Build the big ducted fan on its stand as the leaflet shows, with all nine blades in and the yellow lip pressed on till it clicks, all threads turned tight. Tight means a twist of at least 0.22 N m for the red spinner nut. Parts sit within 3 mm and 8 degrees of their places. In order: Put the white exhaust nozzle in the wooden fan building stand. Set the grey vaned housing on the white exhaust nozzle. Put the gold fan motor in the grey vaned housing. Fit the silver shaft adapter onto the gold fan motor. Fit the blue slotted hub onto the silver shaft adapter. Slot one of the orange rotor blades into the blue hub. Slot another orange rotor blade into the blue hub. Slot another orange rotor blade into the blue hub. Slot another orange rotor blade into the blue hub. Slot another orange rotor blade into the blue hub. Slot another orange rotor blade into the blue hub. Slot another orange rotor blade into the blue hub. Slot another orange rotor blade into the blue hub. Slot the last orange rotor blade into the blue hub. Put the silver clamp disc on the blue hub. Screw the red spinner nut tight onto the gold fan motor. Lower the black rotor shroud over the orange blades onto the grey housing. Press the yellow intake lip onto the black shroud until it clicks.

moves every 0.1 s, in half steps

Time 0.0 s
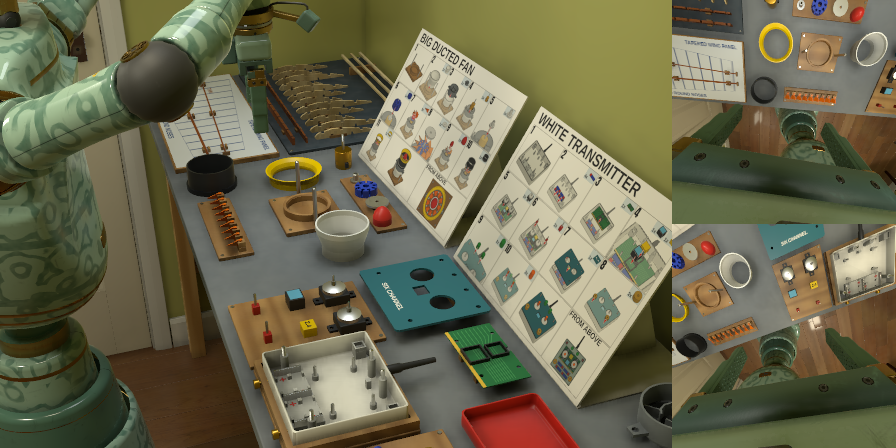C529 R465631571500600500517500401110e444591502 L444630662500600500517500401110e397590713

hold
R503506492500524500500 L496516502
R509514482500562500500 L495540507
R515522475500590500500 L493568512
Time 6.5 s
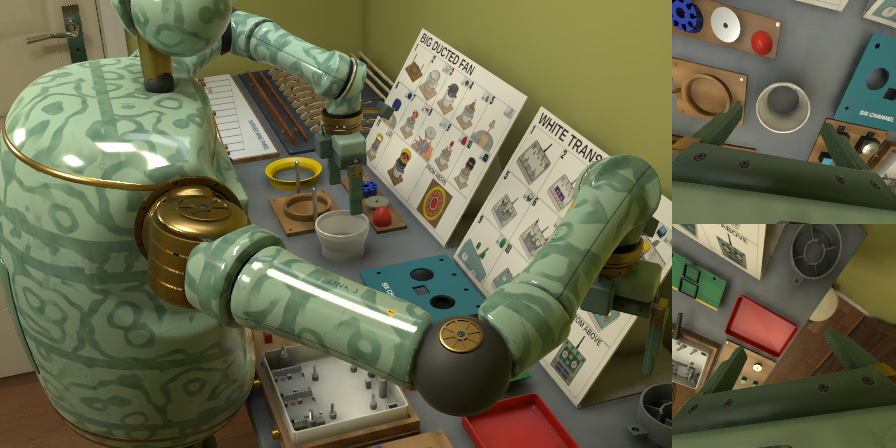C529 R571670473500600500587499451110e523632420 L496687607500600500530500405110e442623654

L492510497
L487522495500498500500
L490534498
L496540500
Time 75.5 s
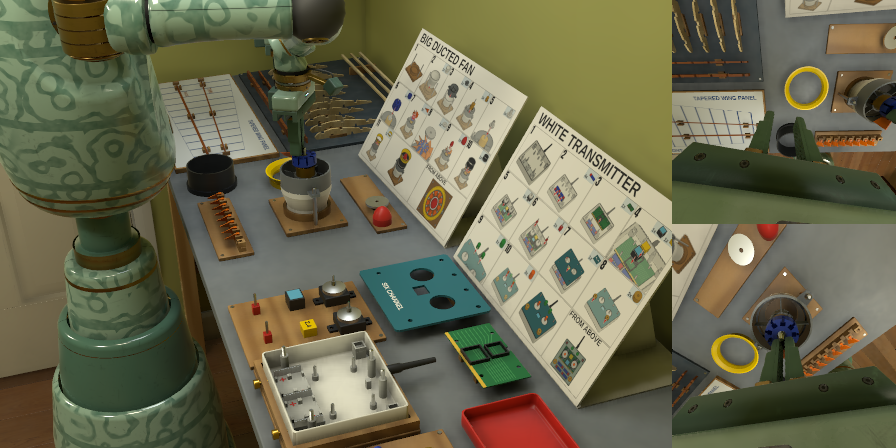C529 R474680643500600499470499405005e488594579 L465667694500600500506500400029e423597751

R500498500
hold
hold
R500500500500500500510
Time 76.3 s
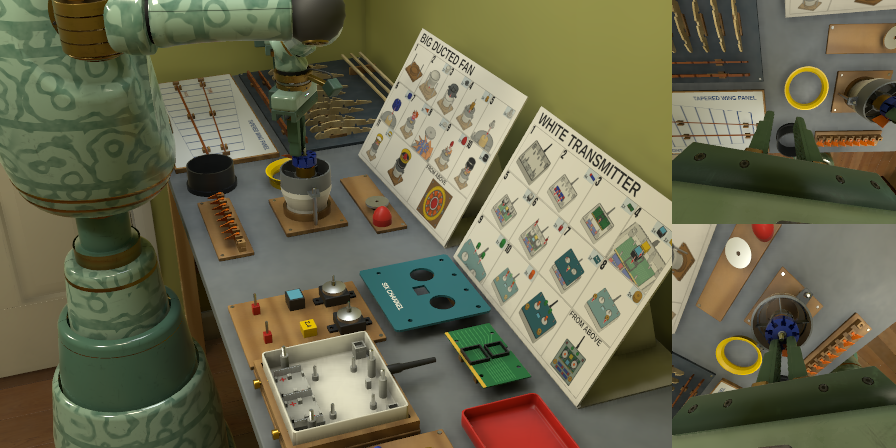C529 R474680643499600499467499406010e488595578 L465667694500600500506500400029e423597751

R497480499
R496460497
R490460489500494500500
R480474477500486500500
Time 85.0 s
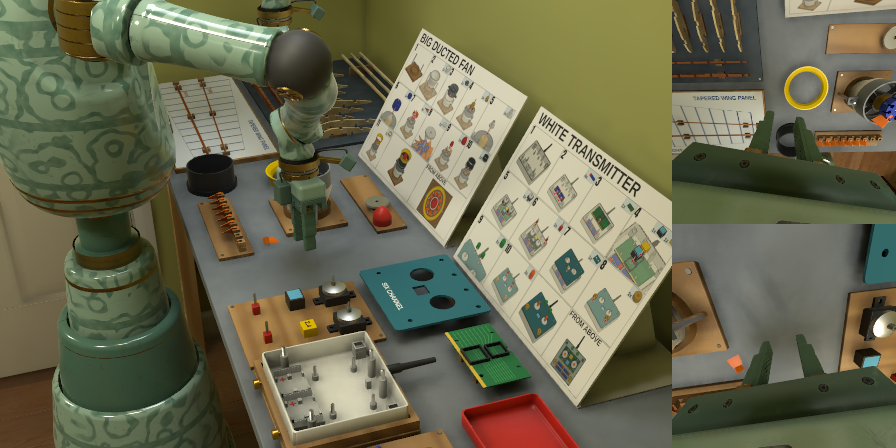C529 R477703601503600491544490411035e483603548 L465667694500600500506500400029e423597751

R441460544467466487500
R437458548464464484500
R439460548466464481500
R449470541472470483500
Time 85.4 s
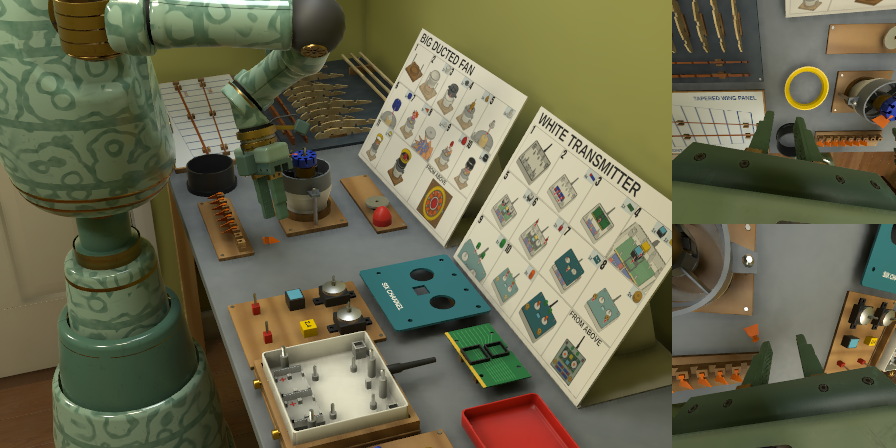C529 R464695610520593470562464430035e488599578 L465667694500600500506500400029e423597751

R458482532480476485500
R469498524486482489500
R477512518488486490500
R484532512490490494500
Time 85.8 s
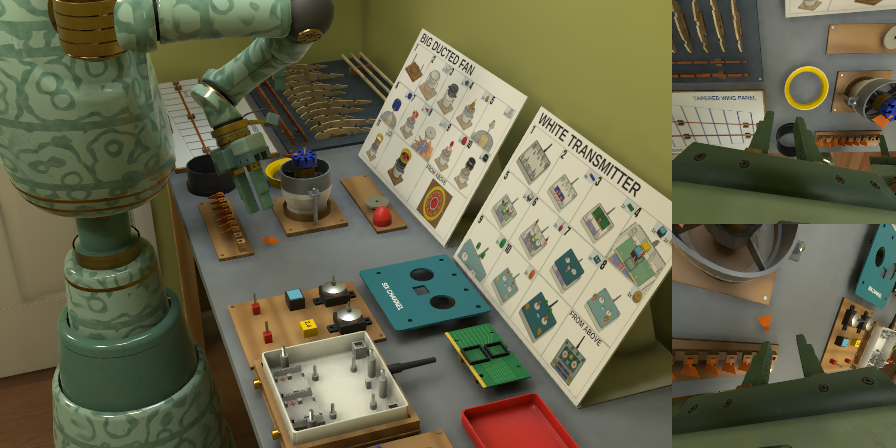C529 R458696615532587464566452443035e483600599 L465667694500600500506500400029e423597751

R486546509494494496500
R491546504496496497500
R495536503
R498520501
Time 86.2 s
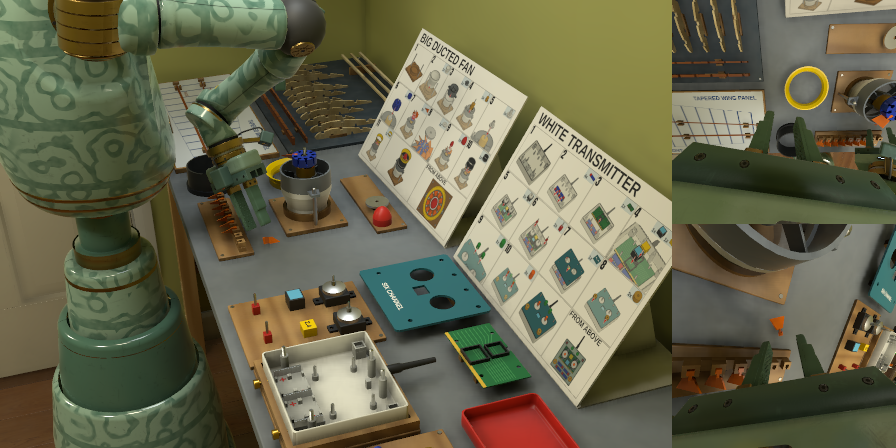C529 R456705616535586462567449446035e480608605 L464667694500600500506500400029e423597751

hold
hold
hold
hold
R499502498500500500475e503506492
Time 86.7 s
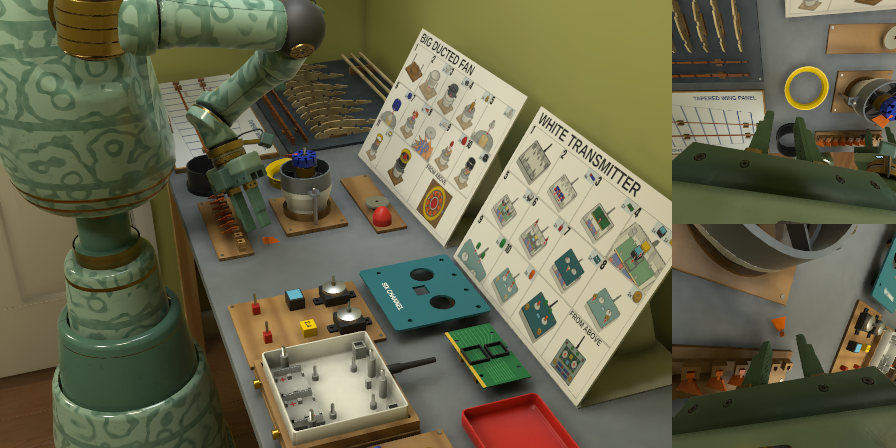C529 R456705616535586462567449446032e480608605 L464667694500600500506500400029e423597751

R501506497
R502508495
R502510495
R502510495
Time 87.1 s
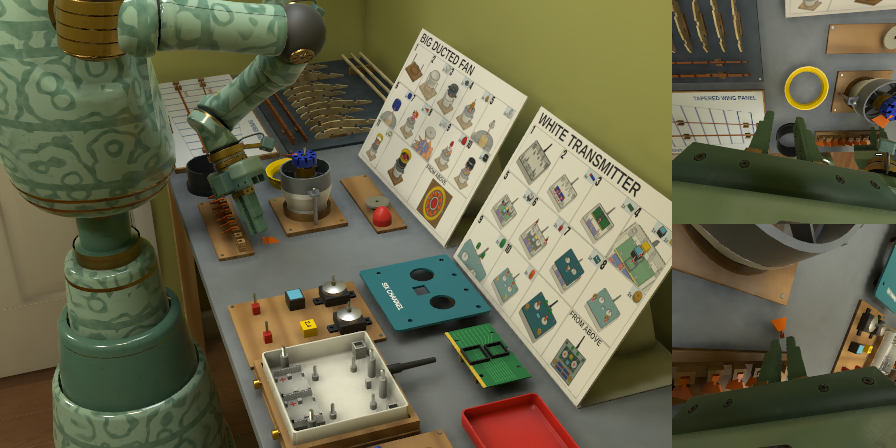C529 R456707615535586462567449446009e480610604 L465667694500600500506500400029e423597751

R502510495
R505510496
R505510496
R503508496
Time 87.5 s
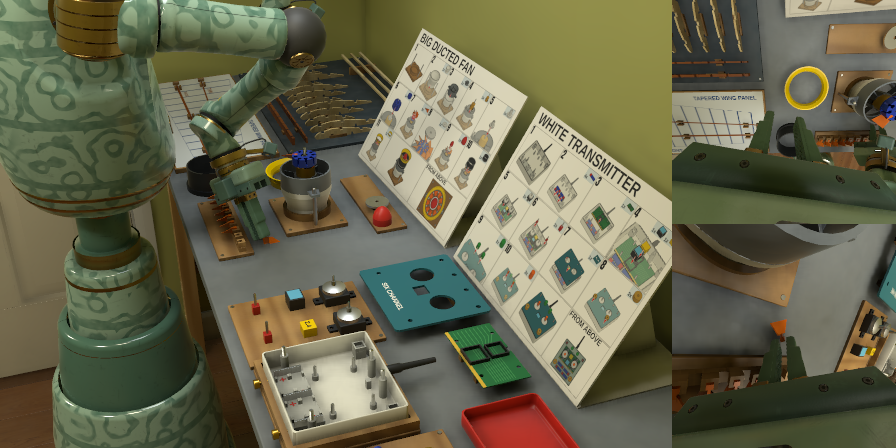C529 R457709614535586462567449446009e480612603 L465667694500600500506500400029e423597751

hold
R499500498
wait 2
R500498500500500500497
hold
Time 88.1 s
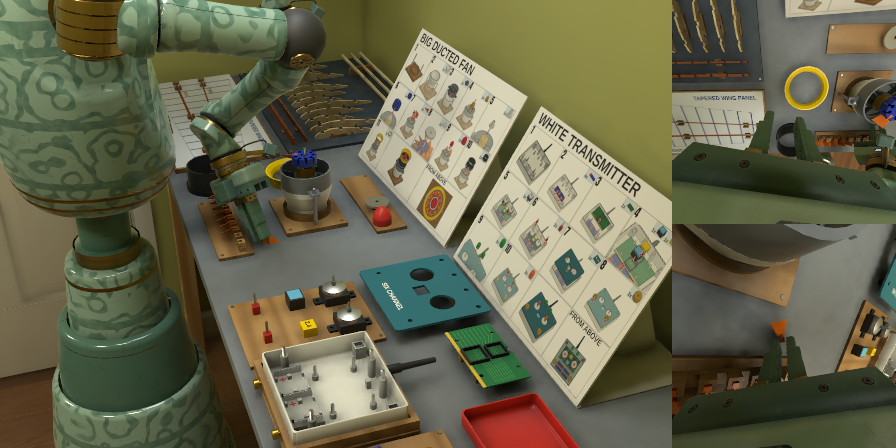C529 R457710614535586462567449446006e480612603 L465667694500600500506500400029e423597751

hold
hold
R498492501
R498468501
R500440500
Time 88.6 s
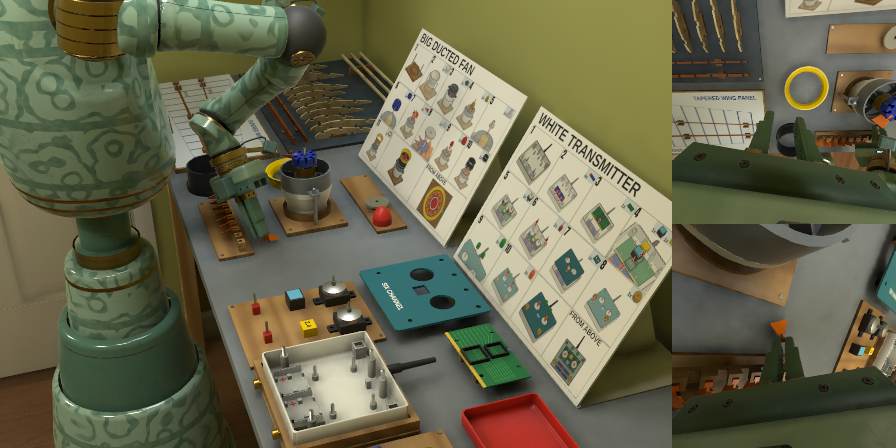C529 R457707614535586462567449446005e480610603 L465667694500600500506500400029e423597751

R500420500
R500412500e514432487
R500408500e512432483
R500416500500504500500
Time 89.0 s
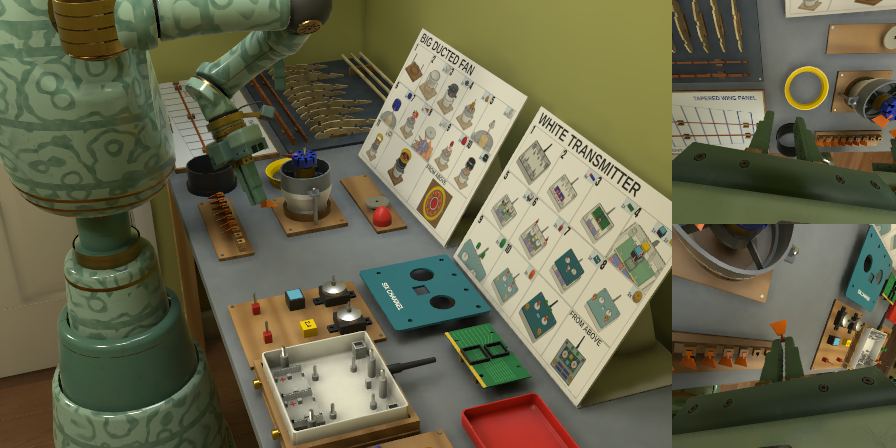C529 R458689615535586463567450445005e483595600 L465667694500600500506500400029e423597751

R500434496500518500500
R501458493500532500500
R500478491500544500500
R500490491501552502500
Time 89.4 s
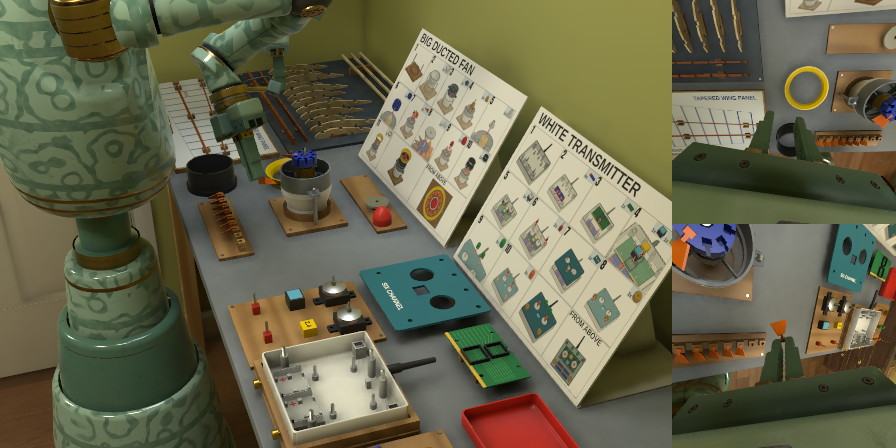C529 R458678613526586457554450433005e485589594 L464667694500600500506500400029e423597751

R499494489503554501500
R500496491502554499500
R498498492502552499500e507526454
R498498492502552499500
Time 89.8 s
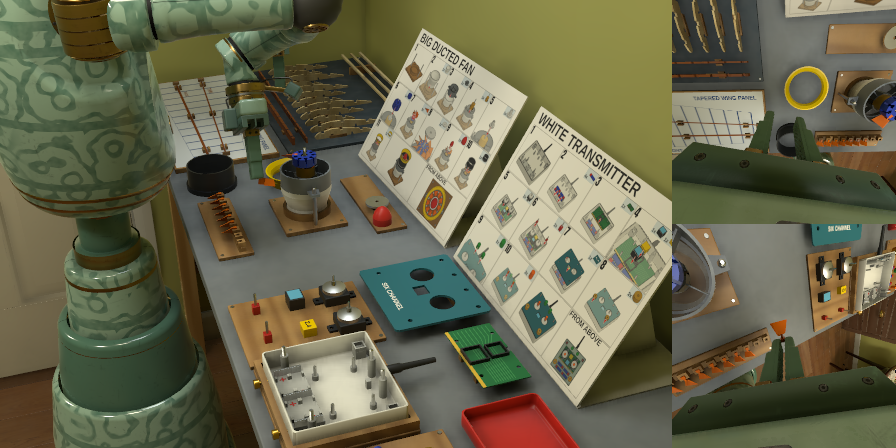C529 R458678612507587451524451416005e487593585 L464667694500600500506500400029e423597751

R498498492502552499500
R499498494502552499500
R499498494504552498500
R500500496504552498500
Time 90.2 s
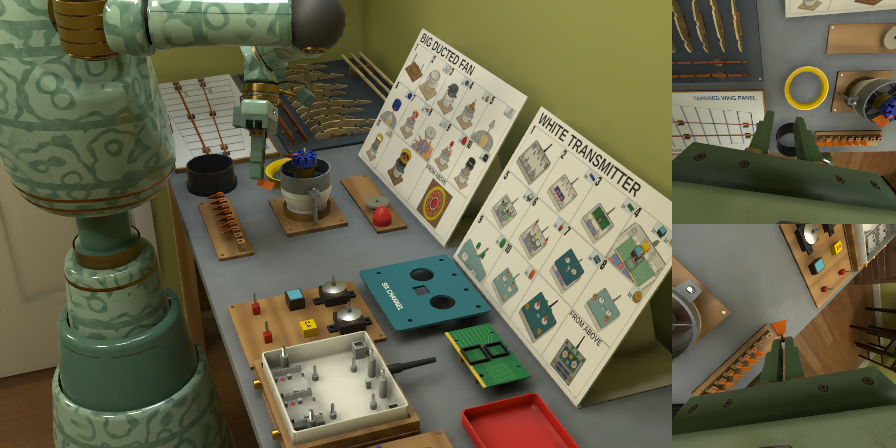C529 R458677610489588453489452413005e488597575 L465667694500600499506499400029e423597751

R498500496502554499500
R498500496501554497500
R500500496501552497500
R503500496501552497500
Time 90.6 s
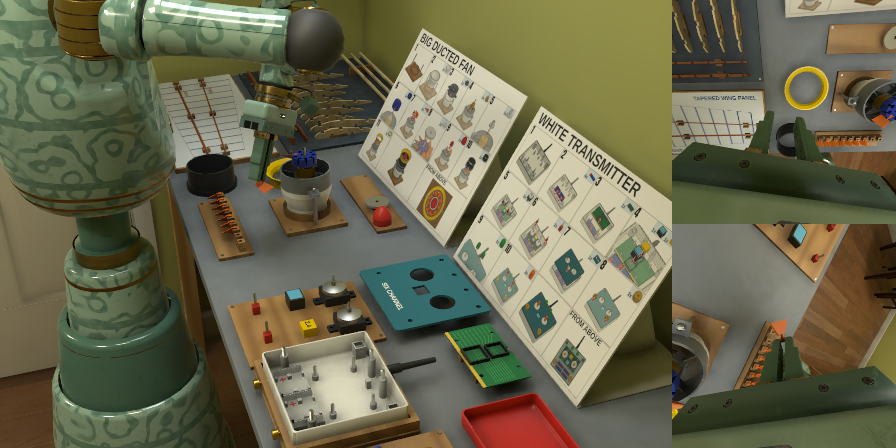C529 R458677610473589462456454423005e487602564 L465667694500600499506499400029e423597751

R501500497501552497500
R501500497501554497500
R502500499503554496500
R502500499501552497500
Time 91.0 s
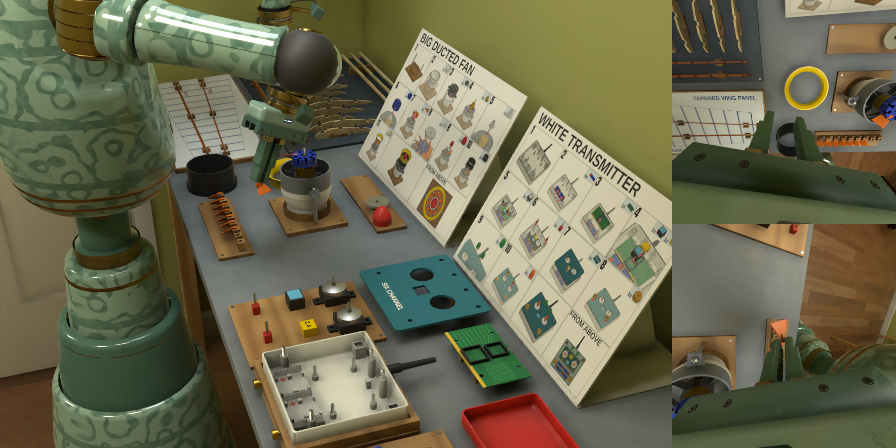C529 R459677609462589476428455447005e484606554 L465667694500600499506499400029e422597751

R504500498501552497500
R504500498500554496500
R504500498500552496500
R504500498501552497500
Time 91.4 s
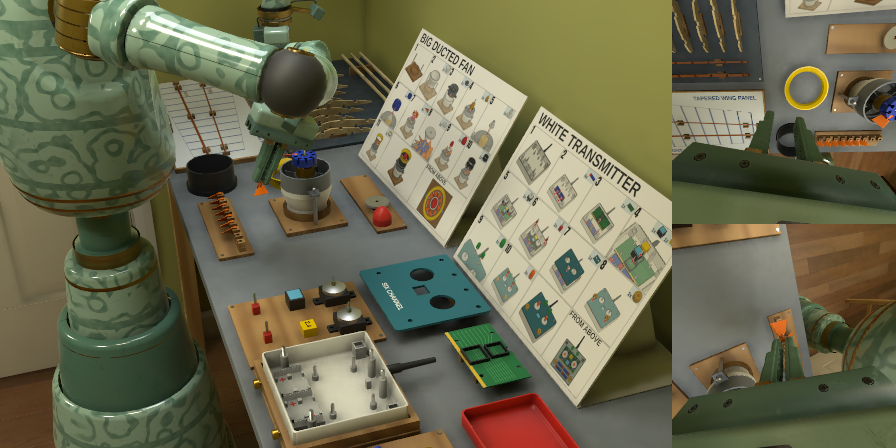C529 R460677609458590491412457478005e480609544 L465667694500600499506499400029e423597751

R506500499499554498500
R506500499498552496500
R506500499498552496500
R506500499500554496500
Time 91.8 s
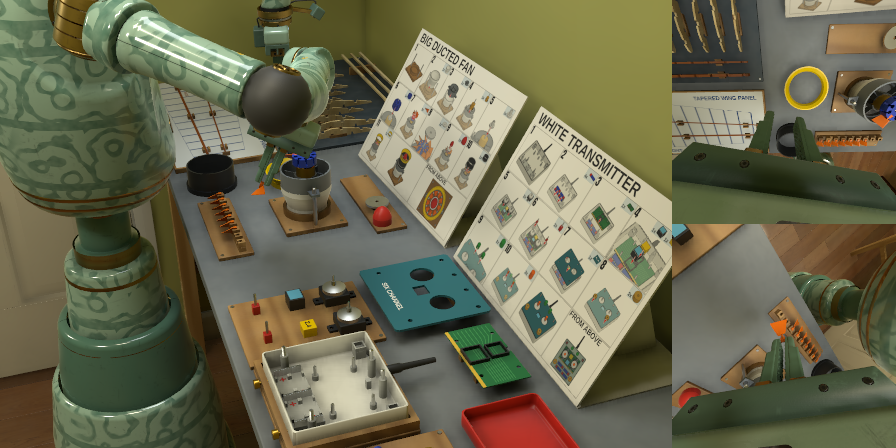C529 R461677609460591507410459514005e475611535 L465667694500600499506499400029e423597751

R507502497499554498500
R507502497499552498500
R508502498498552496500
R510502497498552496500
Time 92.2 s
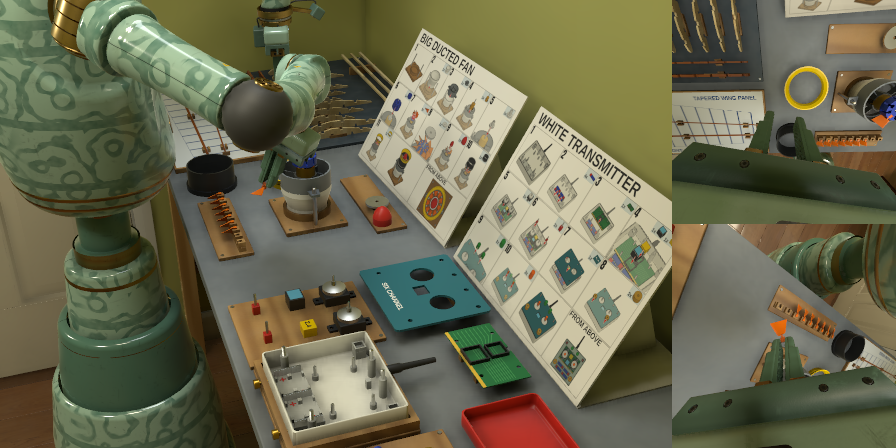C529 R463678608467592520422461548005e469613527 L465667694500600500506499400029e423597751

R510502497496554497500
R509504496497554499500
R509504496499554498500
R509508496498550496500
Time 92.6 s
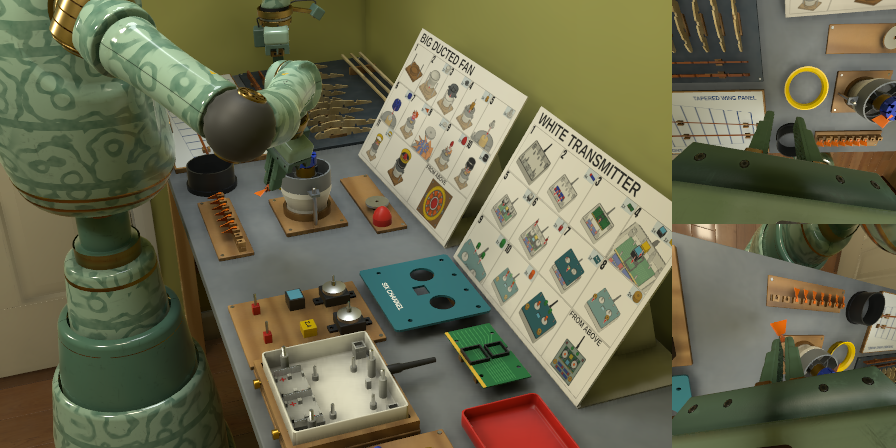C529 R465679608478593530446463576005e464614521 L465667694500600500506499400029e423597751

R509516496496546497500
R507524497497536499500
R504534498500520500500
R499538498500506500500
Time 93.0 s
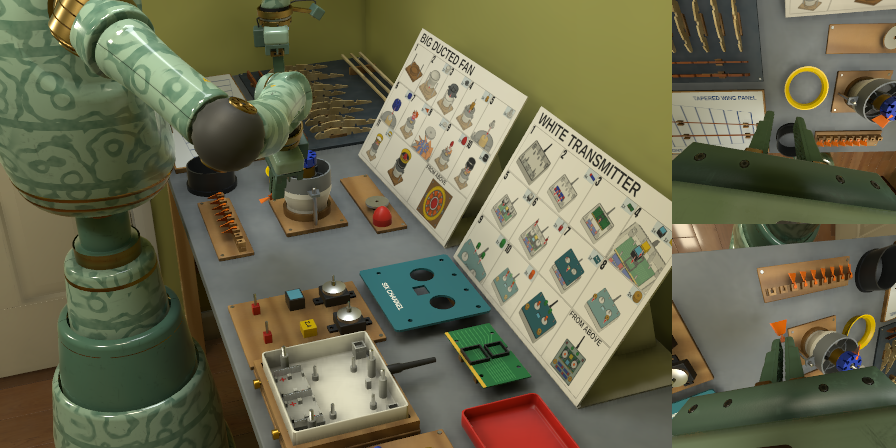C529 R467684607487593533467464588005e461616519 L464667694500600500506500400029e423597751

R497524499
hold
R500498500
hold
hold
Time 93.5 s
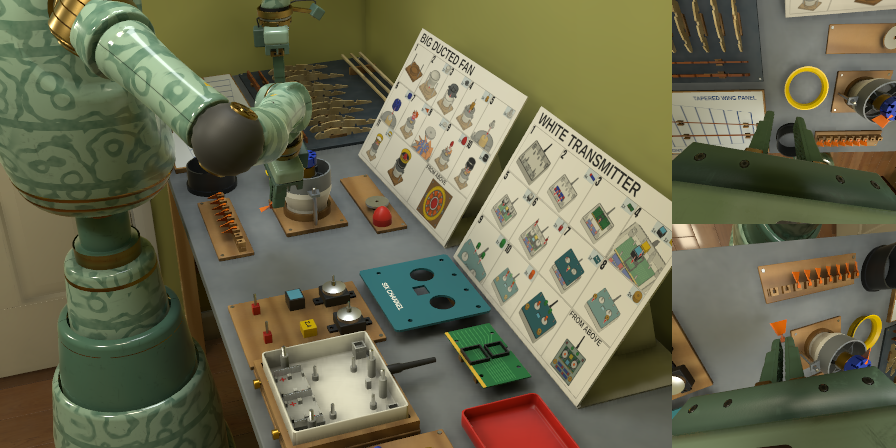C529 R467687607487594533468465588005e461617520 L465667694500600500506500400029e423597751

R500518500
R499538498
R497548499
R497546499
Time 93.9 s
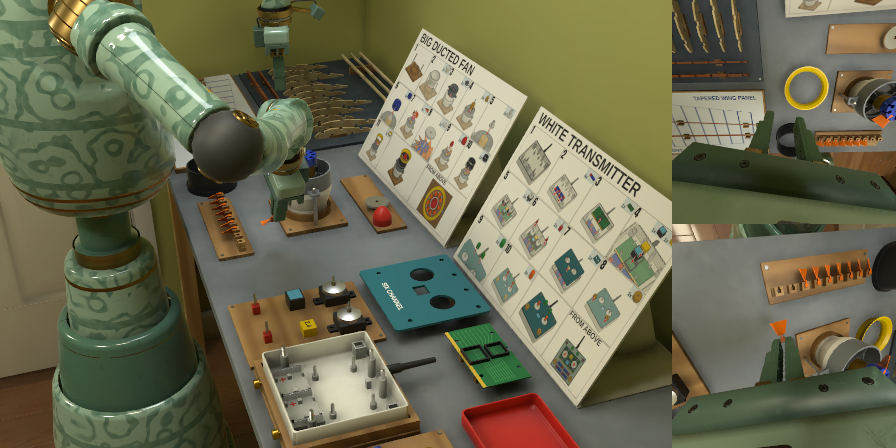C529 R466695607487593533468464588005e460620521 L465667694500600500506500400029e423597751

R499544498
R500544500
R500546500
R499544498
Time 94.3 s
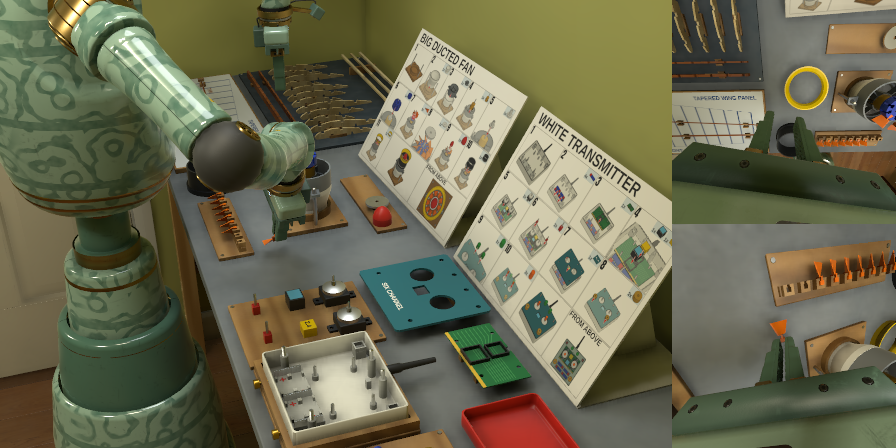C529 R467705607487593533468464588005e460625523 L465667694500600500506500400029e423597751

R497536499
R497524499
R500512500
hold
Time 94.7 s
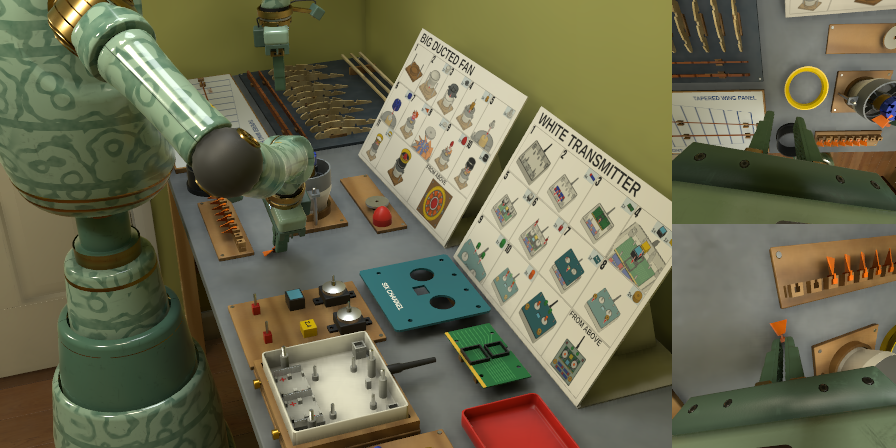C529 R466709607487593533468464588006e459628524 L464667694500600500506500400029e423597751

hold
hold
R499500498500500500510
R499500498500500500507
hold
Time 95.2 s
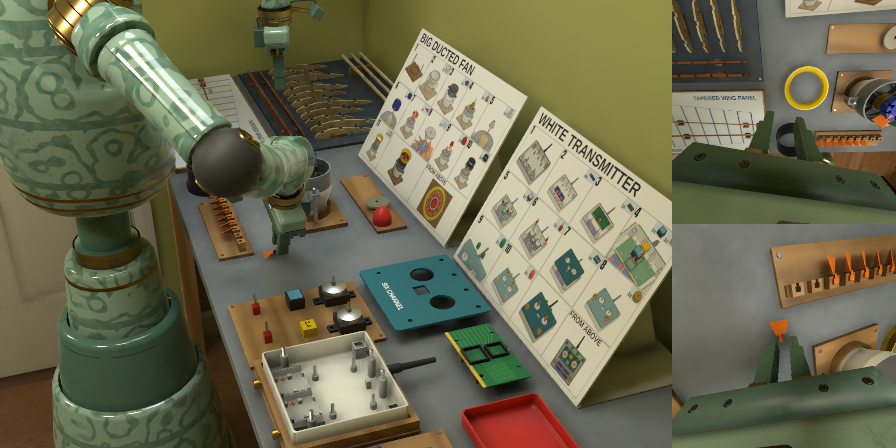C529 R466709607487593533468464588012e459628524 L464667694500600500506500400029e423597751

hold
R499490498
R500476496
R491468491
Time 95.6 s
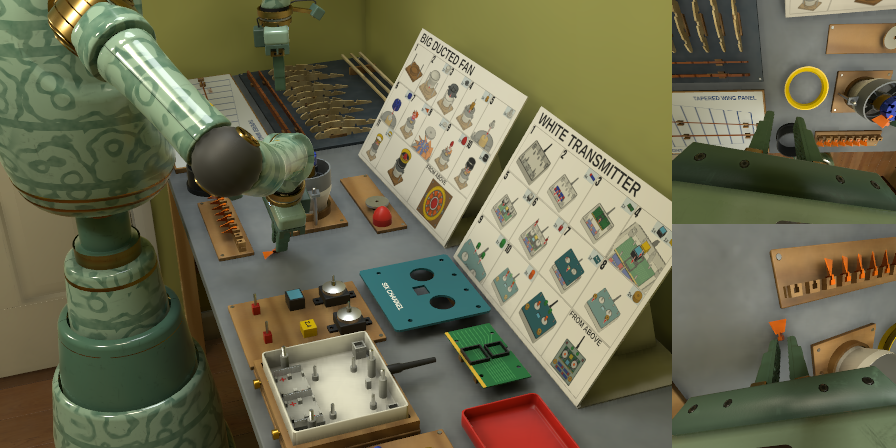C529 R466707606487593533468465588012e459626523 L465667694500600500506500400029e423597751

R475466485
R465468483
R463474487
R473484491
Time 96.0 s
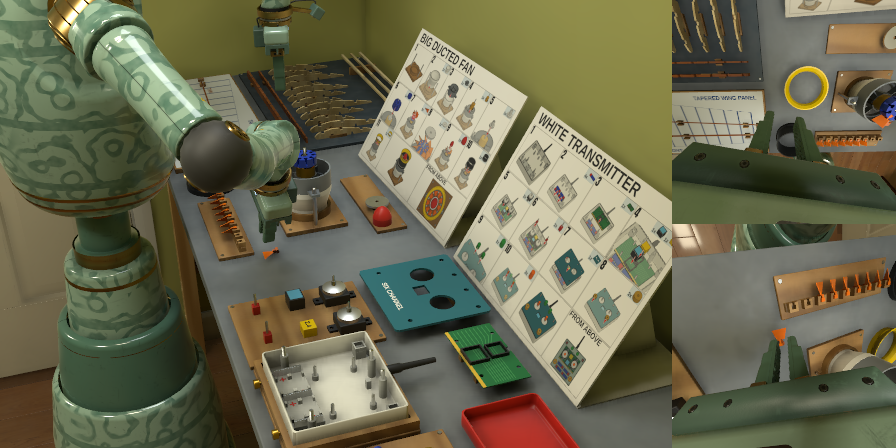C529 R460700603487594533468465588012e456622518 L464667694500600500506500400029e423597751

R487492495
hold
hold
hold
hold
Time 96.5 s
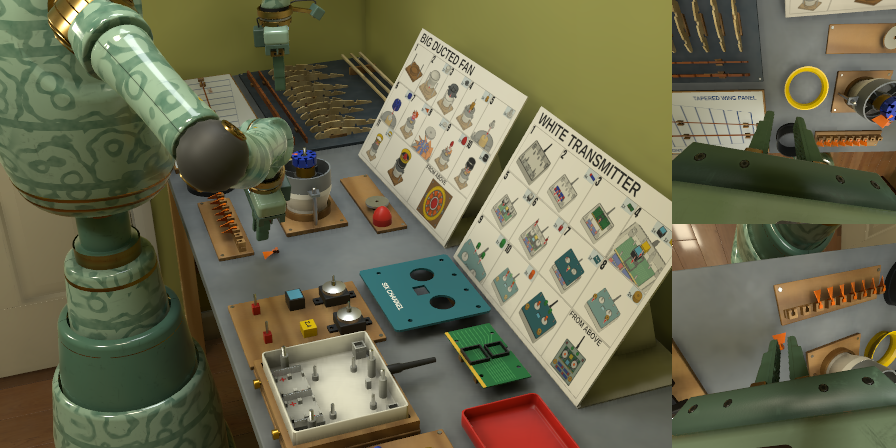C529 R459699603487593533468465588012e455622517 L464667694500600500506500400029e423597751

R510510502500490518533
R521518503501480535500
R529518504502476546500
R531516505501474548500
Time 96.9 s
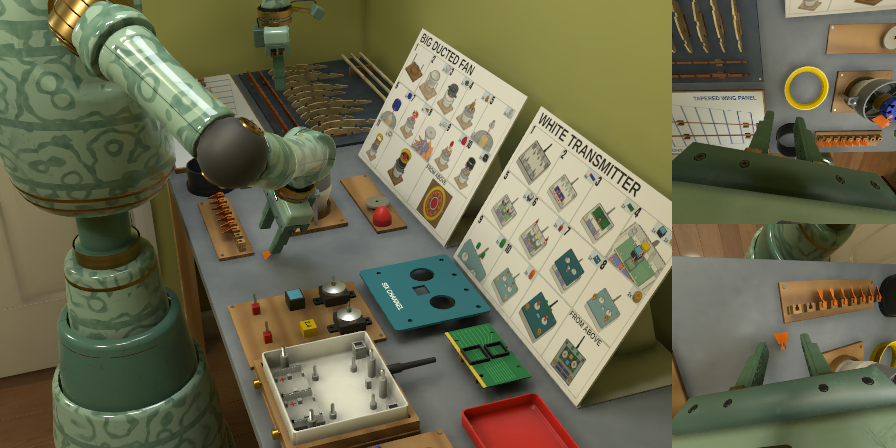C529 R463703603459586529466456583045e461624524 L465667694500600500506500400029e423597751

R527512505499478543500
R518508505500484531500
R509504500499490516500
R502502499
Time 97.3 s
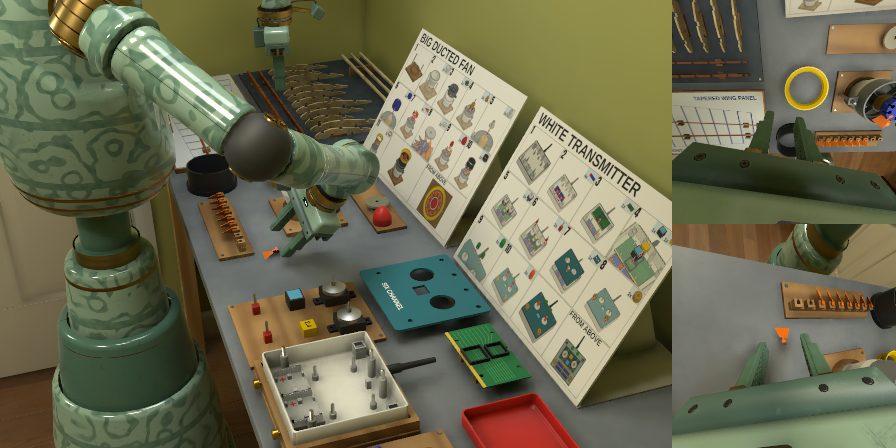C529 R467705604440576523467449580045e468628535 L465667694500600500506500400029e423597751

hold
R500500500500500500500
hold
hold
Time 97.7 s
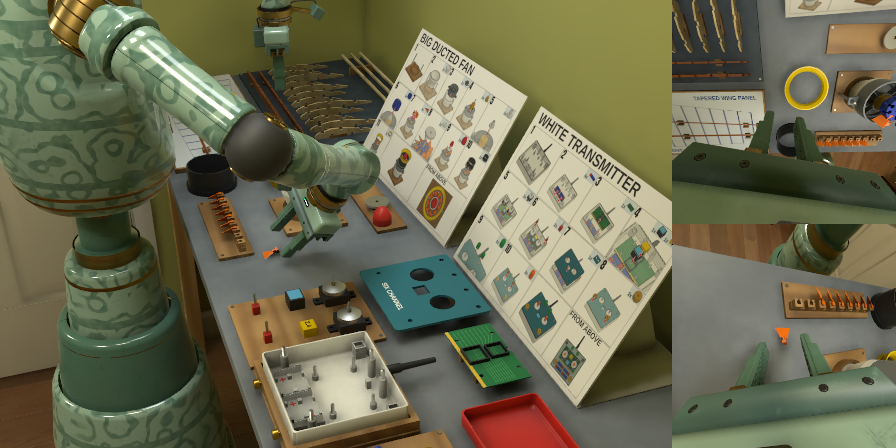C529 R467705604440576523467449580045e468628536 L465667694500600500506500400029e423597751

hold
R498500501500500500465
R496502500
R494506501
R492508502
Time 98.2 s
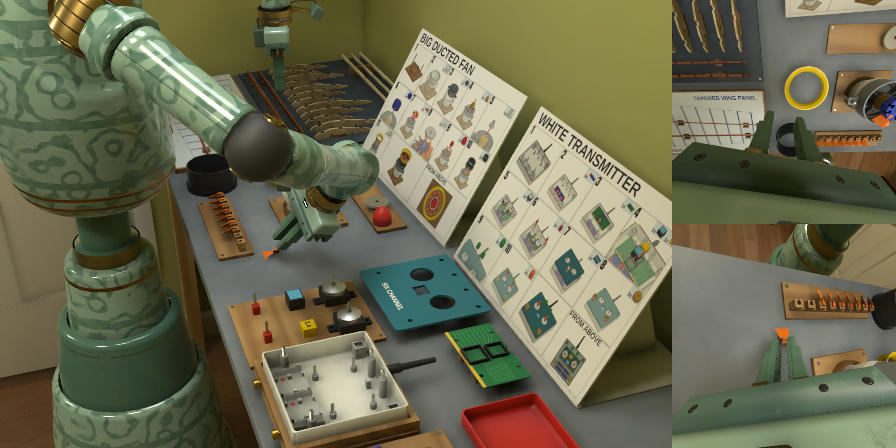C529 R466706604440576523467449580010e468628536 L465667694500600500506500400029e423597751

R492508502
R492508502
R492508502
R492508502
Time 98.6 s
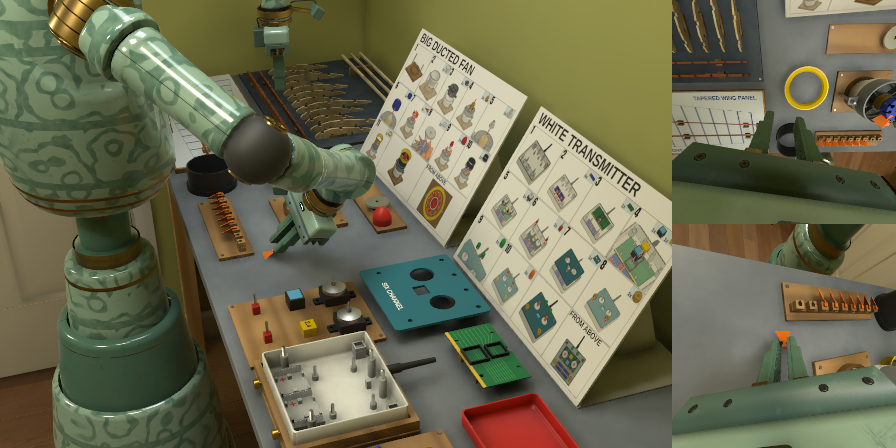C529 R464707604440576523467449580010e468629536 L465667694500600500506500400029e423597751

R493508503
R493508503
hold
hold
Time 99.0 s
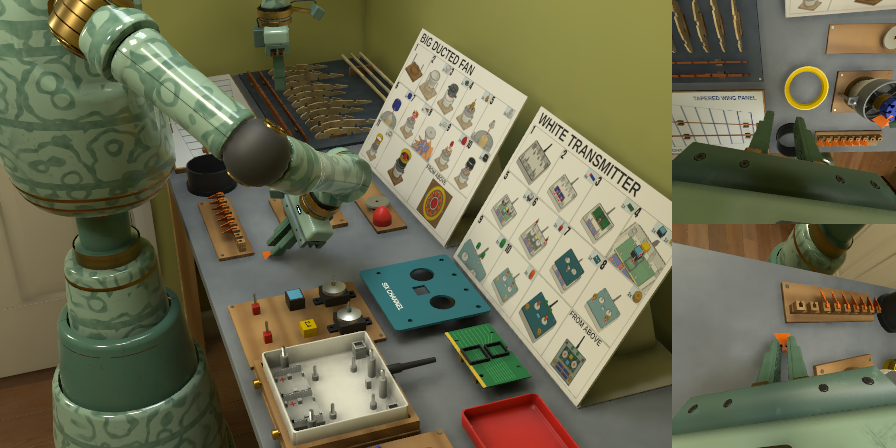C529 R463709605440576523467449580010e467630536 L465667694500600500506500400029e423597751

hold
R500498500500502500496
hold
hold
R499500498
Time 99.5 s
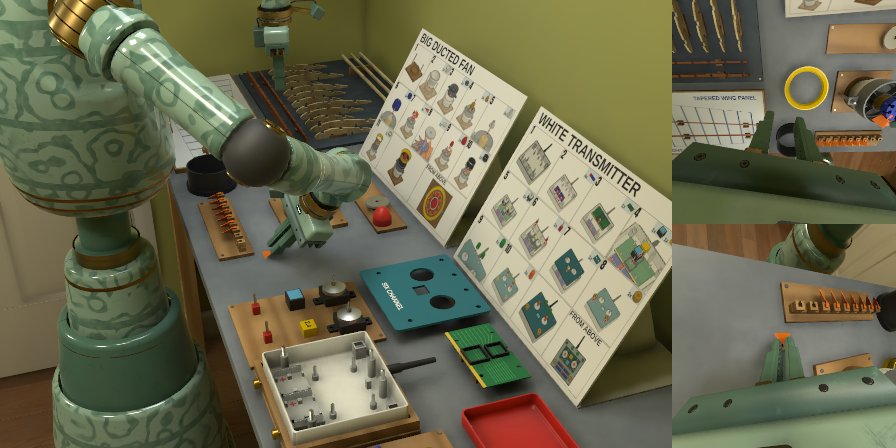C529 R463709605440576524467449580006e467630536 L465667694500600500506500400029e423597751

R499488498
R500464500500500500497
R501454502498506492500
R504464503494516478500
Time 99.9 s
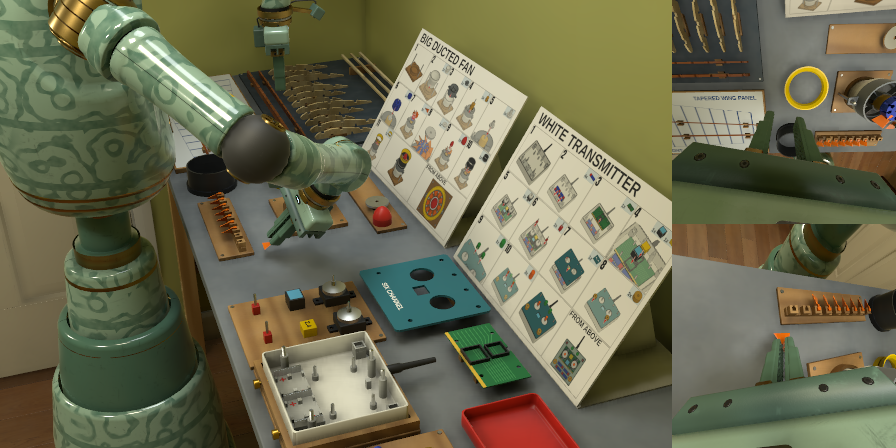C529 R464703605442578525468451581005e467627533 L465667694500600500506500400029e423597751

R504478503490524469507
R504486503487528464500
R504492503484530463500
R505494502482532462500
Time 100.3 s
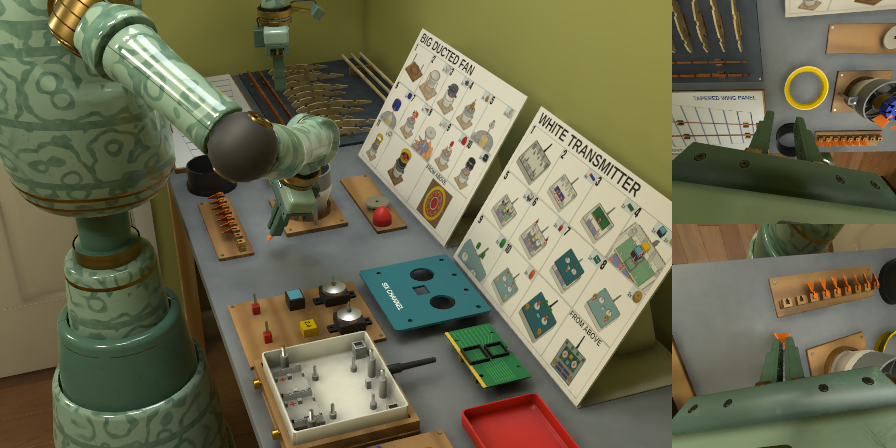C529 R465700606469592525474466590005e464623526 L464667694500600500506500400029e423597751

R504494500480532463500
R504494498479530466500
R505494497476530465500
R505494497474532466500e530506539
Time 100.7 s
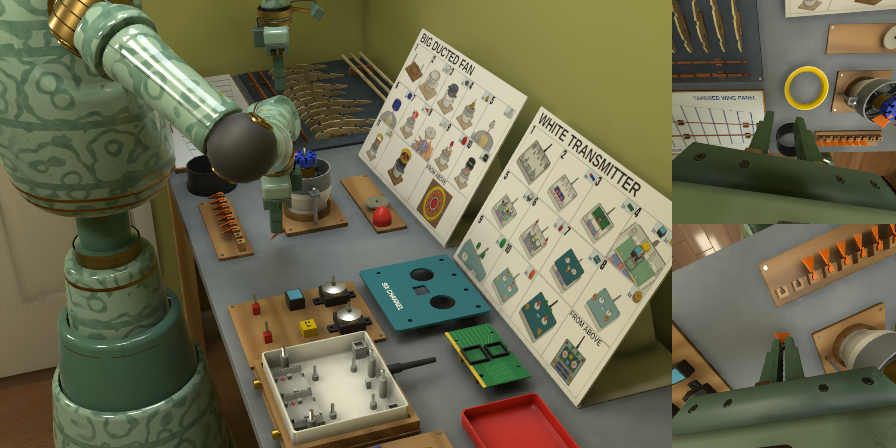C529 R466699605498599514489486598005e464624527 L464667694500600500506500400029e423597751

R503494501476530469500e564470567
R502494499477526476500e589430592
R505494493477522480500e586418609
R507494488474524479500e568434616
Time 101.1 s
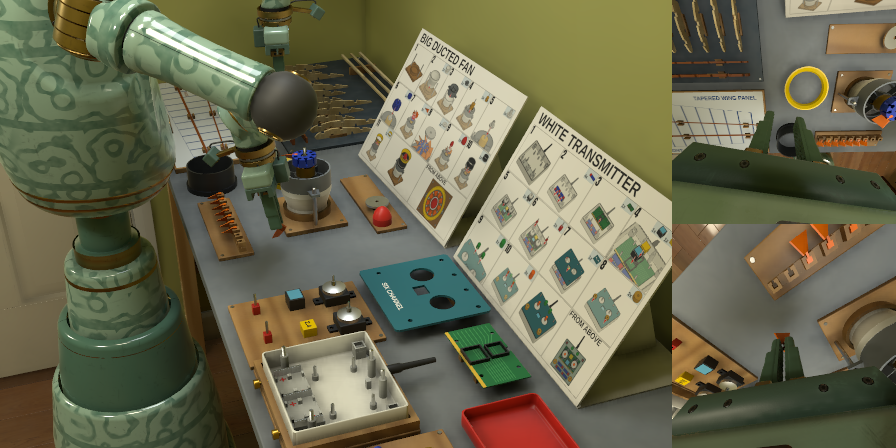C529 R466698605519598497507501600005e479614545 L465667694500600500506500400029e423597751

R506492488471528476500e547462624
R504490489465532475500
R500490491462532476500
R498490492464532480500
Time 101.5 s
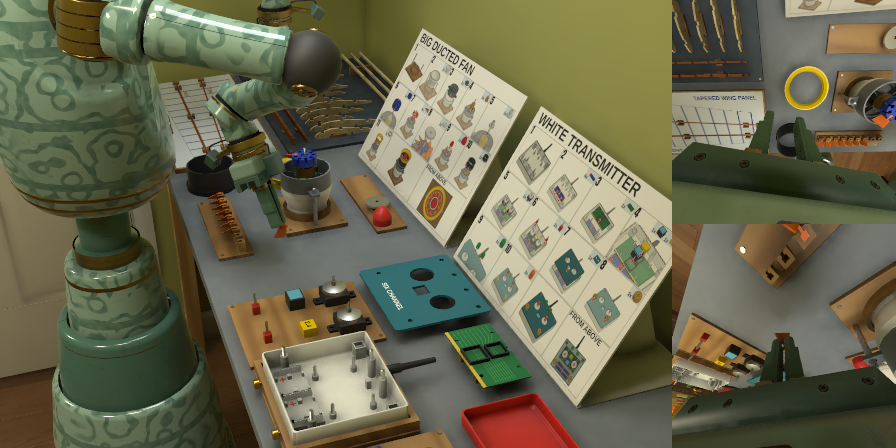C529 R467696603532590470530520593005e486610568 L465667694500600500506500400029e423597751

R496492491462530481500
R494492492465528483500
R493492495469526486500
R493494495472524489500
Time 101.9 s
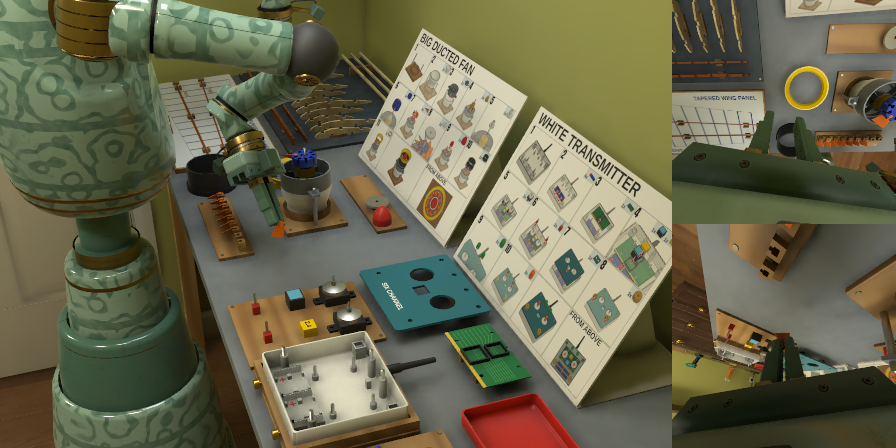C529 R466694601533575443552536578005e485612585 L465667694500600500506500400029e423597751

R496496495473522491500
R496508495478516495500
R495530498486510498500
R496544497494506496500
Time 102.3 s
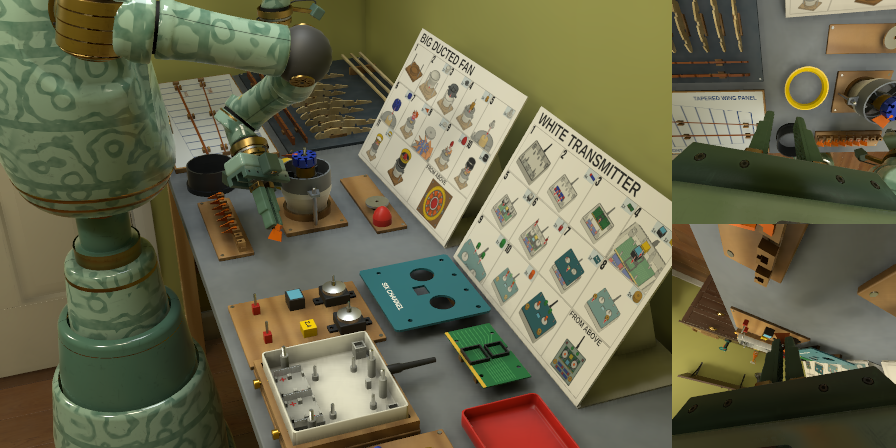C529 R465697601528563428563545564005e482617593 L465667694500600500506500400029e423597751

R499546498499502498500
R500538500
R500528500
R499518498
